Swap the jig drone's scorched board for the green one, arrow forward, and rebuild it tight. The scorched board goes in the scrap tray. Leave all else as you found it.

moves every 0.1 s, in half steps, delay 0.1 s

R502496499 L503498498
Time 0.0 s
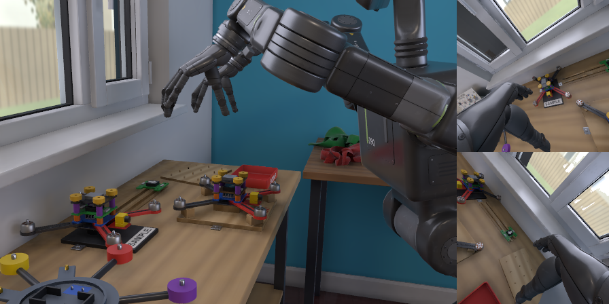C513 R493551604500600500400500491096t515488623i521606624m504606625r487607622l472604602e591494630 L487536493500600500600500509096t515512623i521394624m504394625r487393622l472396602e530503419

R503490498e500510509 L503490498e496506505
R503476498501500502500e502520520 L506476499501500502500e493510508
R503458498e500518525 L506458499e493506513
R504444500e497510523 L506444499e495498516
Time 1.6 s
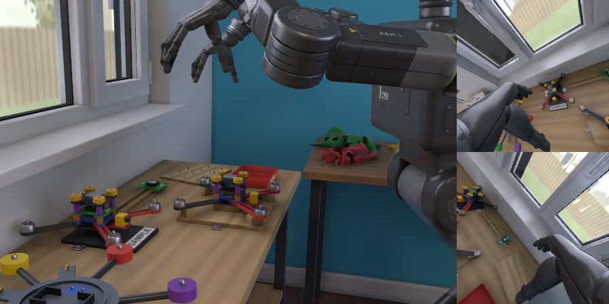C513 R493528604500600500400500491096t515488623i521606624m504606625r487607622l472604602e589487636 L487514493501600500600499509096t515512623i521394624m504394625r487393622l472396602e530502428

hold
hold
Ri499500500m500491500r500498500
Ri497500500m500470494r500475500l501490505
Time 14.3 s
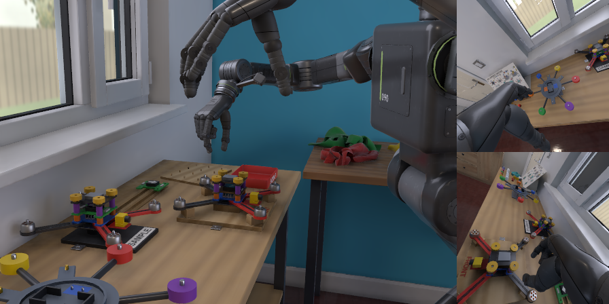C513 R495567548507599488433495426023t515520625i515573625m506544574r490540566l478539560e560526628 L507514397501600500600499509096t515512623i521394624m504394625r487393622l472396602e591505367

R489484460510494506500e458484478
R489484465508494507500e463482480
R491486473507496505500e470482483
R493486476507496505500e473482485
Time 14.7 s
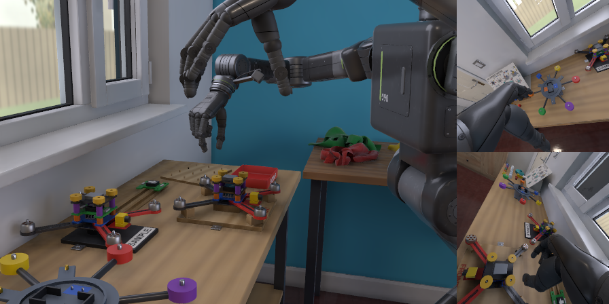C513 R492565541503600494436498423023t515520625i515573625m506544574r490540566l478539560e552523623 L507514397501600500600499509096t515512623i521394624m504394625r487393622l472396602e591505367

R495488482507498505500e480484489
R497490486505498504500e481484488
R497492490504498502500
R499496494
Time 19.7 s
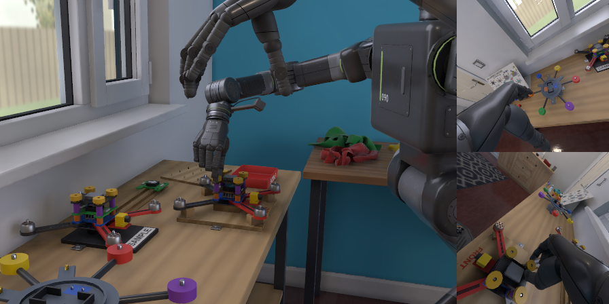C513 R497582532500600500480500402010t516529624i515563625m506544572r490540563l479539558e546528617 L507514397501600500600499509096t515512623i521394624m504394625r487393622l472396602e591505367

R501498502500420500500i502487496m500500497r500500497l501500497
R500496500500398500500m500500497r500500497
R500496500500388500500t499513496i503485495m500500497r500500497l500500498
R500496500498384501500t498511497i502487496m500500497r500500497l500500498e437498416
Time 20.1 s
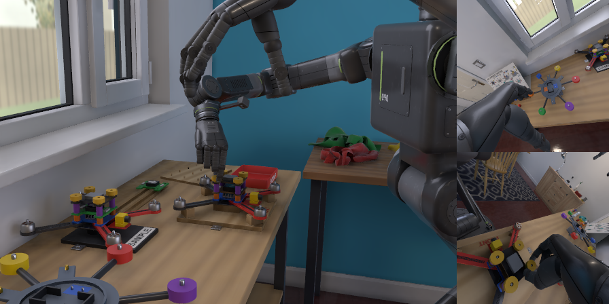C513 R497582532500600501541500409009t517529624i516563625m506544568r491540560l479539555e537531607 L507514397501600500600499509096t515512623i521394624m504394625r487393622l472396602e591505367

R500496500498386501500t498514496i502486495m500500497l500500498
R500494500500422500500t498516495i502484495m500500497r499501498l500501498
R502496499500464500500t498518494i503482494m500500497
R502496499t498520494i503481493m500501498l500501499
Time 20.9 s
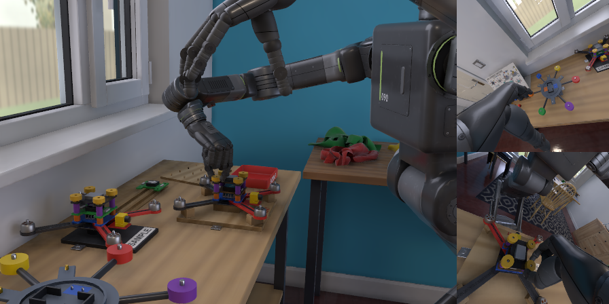C513 R497582532501600499583499444010t517529624i515562625m507545562r490542556l478541551e529530595 L507514397501600500600499509096t515512623i521394624m504394625r487393622l472396602e591505367

R502496499501516502500t500499500i500501500
R500498500501554502500t500499500i500501500m500500501
R512498500500574500500t500499499i500502499e538502563
R533498497500564500500t500499500i500502500
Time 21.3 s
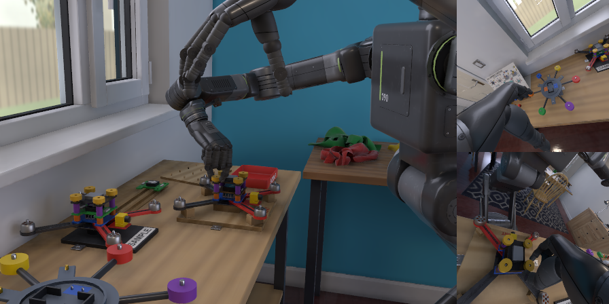C513 R497582532500600500564500423014t517526624i515564625m507545563r490541557l478540552e533531601 L507514396501600501600499509096t515512623i521394624m504394625r487393622l472396602e591505367

R528498484498536501500
R483498461498516501500t500501499i500501500
R441498469
R434498505t494506499
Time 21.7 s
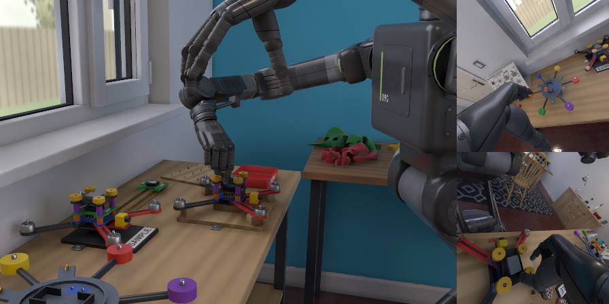C513 R496581528500600500550500413024t523516625i515566625m507545564r490541557l478540552e534531601 L508513397500600500600500509096t515512623i521394624m504394625r487393622l472396602e591505367

R470500545t492511498
R526498566t498504500i500501500m500499504r500500502l501500502
R564498544t499501500i500502500m500500506r500500504l501499504e542492559
R570500497t500499501m500500506l500499503e522496531
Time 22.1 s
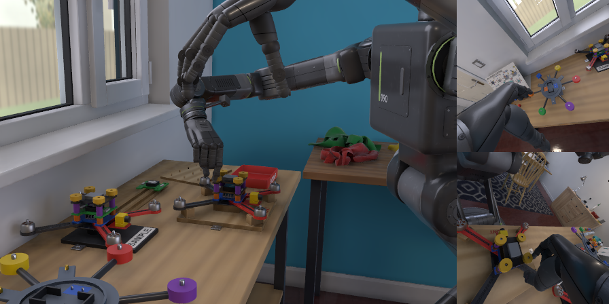C513 R497582535500600499550500414018t516526624i514574626m507544567r490540560l479540554e538530607 L507514396501600501600499509096t515512623i521394624m504394625r487393622l472396602e591505367

R533500456i502492499m500500504l500500502e490500487
R474500434i500498500r500500502l500500502
R435498459m500500502r500499503
R432498506t492506499r500500502l501500502
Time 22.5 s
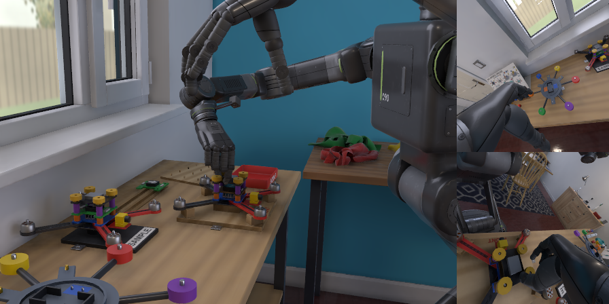C513 R498582529500600500550500413024t524517625i515568625m507544571r490540562l478539557e536530604 L507513397500600500600500509096t515512623i521394624m504394625r487393622l472396602e591505367

R471498546t492511498m500500502r500500502
R527496568t498503499r500500502l500500501
R566496543m500500502l500500501
R571500496t501499501e523498533
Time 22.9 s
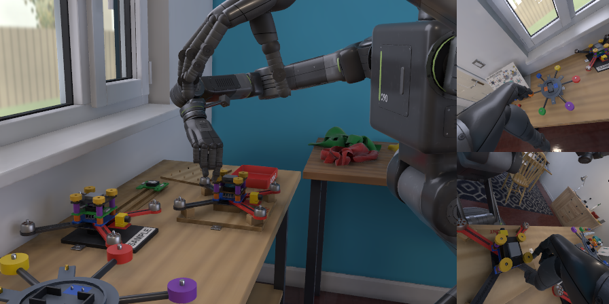C513 R494581535499600499550500414018t514527624i513576626m507544573r490540565l479539559e535530604 L507514396501600501600499509096t515512623i521394624m504394625r487393622l472396602e591505367

R533500456i502491499
R474500434i500498500
R437498458
R433498503t493505499
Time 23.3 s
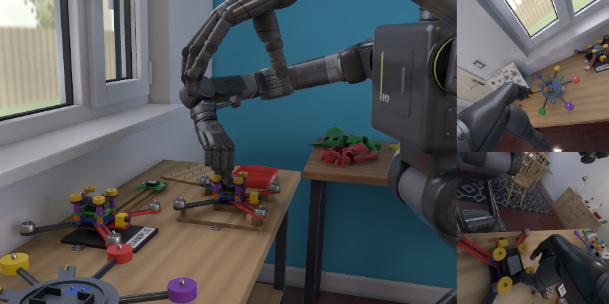C513 R498582529500600500550501413024t523517626i515567625m507544574r490540566l479539559e536531605 L507514397500600500600500509096t515512623i521394624m504394625r487393622l472396602e591505367

R471498546t493510498
R527496568t499503499
R567496545e543492560
R571500496t501499500i501497499e525496532
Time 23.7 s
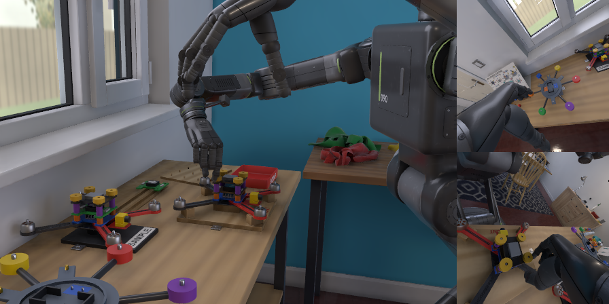C513 R494581535499600499550500414018t514527624i513576626m507544574r490540566l479539559e535531604 L507514396501600501600499509096t515512623i521394624m504394625r487393622l472396602e591505367

R533500456i502491499
R474500434i500498500
R437498458
R433496503
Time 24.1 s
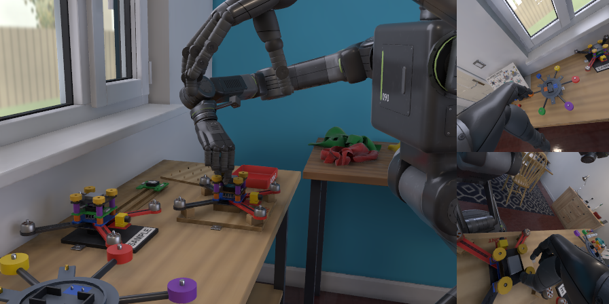C513 R498582529500600500550500413024t523517625i515568626m507544574r490540566l479539559e536531604 L508514397500600500600500509096t515512623i521394624m504394625r487393622l472396602e591505367

R471498546t493510499
R528498569t498503500
R567498545t500501500e542492561
R571500496
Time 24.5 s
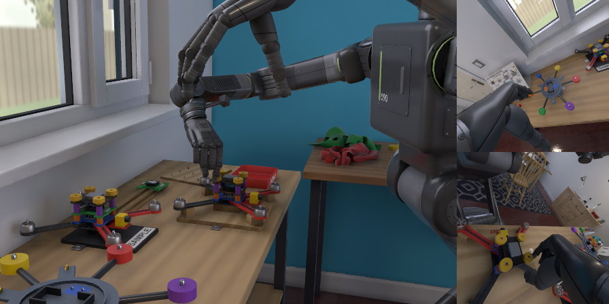C513 R497582536500600499550500414018t514526624i514575626m507544574r490540566l479539559e538530607 L507514396501600501600499509096t515512623i521394624m504394625r487393622l472396602e591505367

R532498455i502491499
R474498434i501498499
R437498458
R433496503
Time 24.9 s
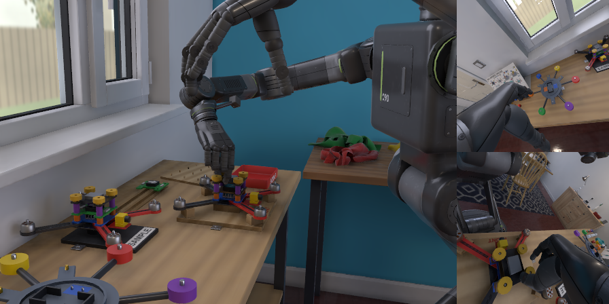C513 R495582528500600500550500413023t520517625i516567625m507544574r490540566l479539559e534531601 L507514397500600500600500509096t515512623i521394624m504394625r487393622l472396602e591505367

R471498546t493510498
R528498569t499503500e535490554
R567498545t501500500
R571500496t501499500
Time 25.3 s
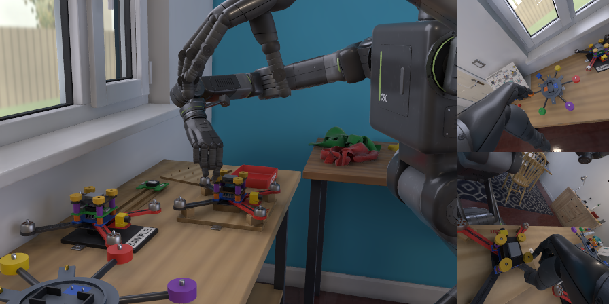C513 R497581536500600500550500414018t514526624i514575626m507544574r490540566l479539559e538530607 L507514396501600501600499509096t515512623i521394624m504394625r487393622l472396602e591505367

R532500455i501491500
R474498434i500498500
R445498444
R457496465
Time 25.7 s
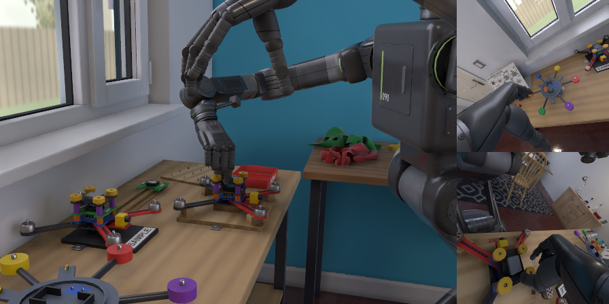C513 R498582529500600500550500413024t523517625i515567625m507544574r490540566l479539559e536531604 L507514397500600500600500509096t515512623i521394624m504394625r487393622l472396602e591505367

R486498483t493512499i500501500
Rt498505499
Rt500501500
hold
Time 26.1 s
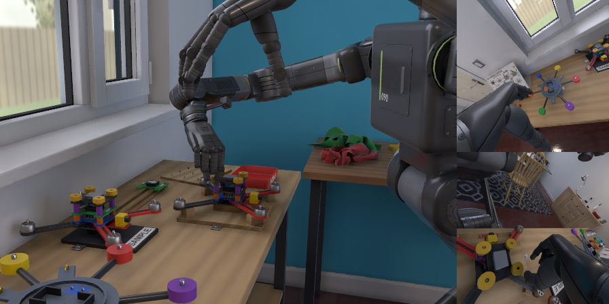C513 R494582525500600500551500414014t514527624i515568625m507544574r490540566l479539559e532531599 L507514396501600500600499509096t515512623i521394624m504394625r487393622l472396602e591505367

hold
hold
R499498503
hold
